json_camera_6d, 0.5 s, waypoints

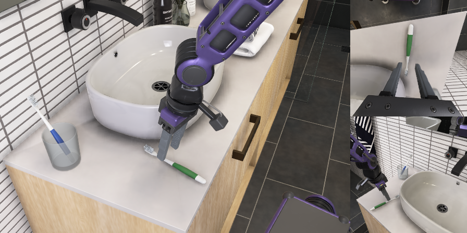R -14 72 806, -20 68 71, -61 48 -63, 36. Camera 602, 0 -79 -62
{"arm": {"position": [-0.014, 0.072, 0.806], "rotation": [0.764, 0.559, -0.323, -0.615, 0.476, -0.629], "gripper": 0.036}}

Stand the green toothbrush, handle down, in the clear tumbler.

{"arm": {"position": [-0.007, 0.081, 0.813], "rotation": [0.767, 0.523, -0.373, -0.626, 0.482, -0.612], "gripper": 0.036}}
